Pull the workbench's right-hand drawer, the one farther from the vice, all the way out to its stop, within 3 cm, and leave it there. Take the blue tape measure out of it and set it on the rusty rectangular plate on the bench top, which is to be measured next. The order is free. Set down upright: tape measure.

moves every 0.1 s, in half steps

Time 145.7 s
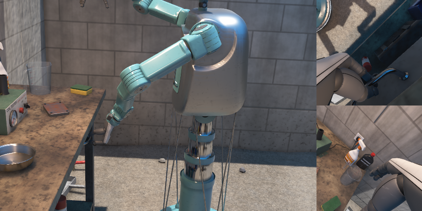C520 R428550732500600500400500502096t515488623i521606624m504606625e485548776 L429688654403526502474403501000t515460625i521448626m504450625e483603607

Lt504469483i498522488m501511494
L507500499t505463478i497526485m501512493
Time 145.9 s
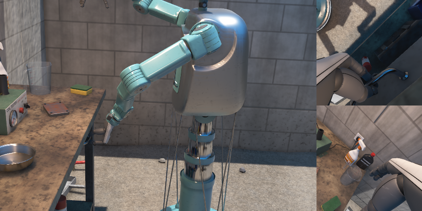C520 R428550732500600500400500502096t515488623i521606624m504606625e485548776 L429688654403526502474403501000t515457623i522450625m505453624e483603607

L522500499
L542502500
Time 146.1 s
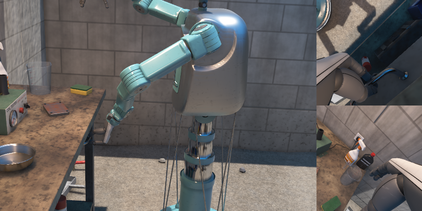C520 R428550732500600500400500502096t515488623i521606624m504606625e485548776 L429687654403525502475403501000t515457623i521450625m505455623e483603607

L564504499
L589504497501500494500
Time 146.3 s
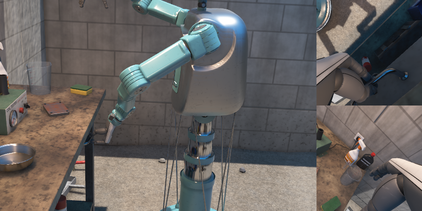C520 R427550732500600500400500502096t515488623i521606624m504606625e485548776 L432687654403525502475403501000t515457623i521450625m504455623e484603605

L612502497500500485500
L616502497499500478500e504498478
